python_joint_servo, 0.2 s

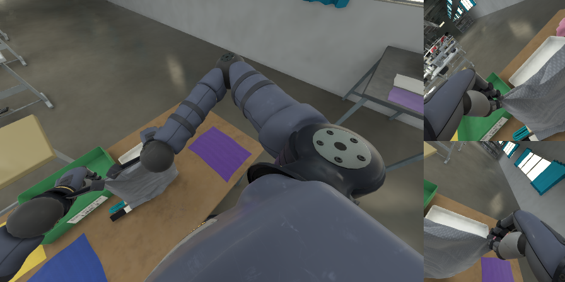R joints 85 24 -105 131 30 -106 116, 452 -60 352, 26 -5 -97, 95 -17 26, 0, tips 16 45 122, 22 55 126, 5 53 125, -13 48 121, -27 50 110. L joints 41 53 -60 129 21 -71 60, 489 165 302, 17 -3 -98, -97 17 -17, 0, tips 16 -40 125, 25 -51 126, 4 -47 126, -13 -47 122, -27 -49 109. Torso joints 900. Base. Head -40 56. Camera 105 -45 800, 43 -36 -83, -64 -77 0
right.servo_j([1.489, 0.424, -1.828, 2.284, 0.519, -1.843, 2.021])
right.gripper.move(0.000)
right.move_thumb(0.016, 0.045, 0.122)
right.move_index(0.022, 0.055, 0.126)
right.move_middle(0.005, 0.053, 0.125)
right.move_ring(-0.013, 0.048, 0.121)
right.move_little(-0.027, 0.050, 0.110)
left.servo_j([0.708, 0.930, -1.047, 2.246, 0.374, -1.239, 1.048])
left.gripper.move(0.000)
left.move_thumb(0.016, -0.040, 0.125)
left.move_index(0.025, -0.051, 0.126)
left.move_middle(0.004, -0.047, 0.126)
left.move_ring(-0.013, -0.047, 0.122)
left.move_little(-0.027, -0.049, 0.109)
torso.move(0.900)
base.move(0.000, 0.000, 0.000)
head.move(-0.695, 0.976)

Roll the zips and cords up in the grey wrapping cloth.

right.servo_j([1.490, 0.425, -1.828, 2.285, 0.519, -1.843, 2.021])
right.move_thumb(0.017, 0.058, 0.116)
right.move_index(0.020, 0.044, 0.122)
right.move_middle(0.005, 0.050, 0.123)
left.servo_j([0.708, 0.929, -1.047, 2.247, 0.374, -1.241, 1.048])
left.gripper.move(0.001)
left.move_thumb(0.017, -0.063, 0.116)
left.move_index(0.020, -0.038, 0.121)
left.move_middle(0.005, -0.041, 0.122)
left.move_ring(-0.013, -0.048, 0.122)
left.move_little(-0.028, -0.049, 0.109)
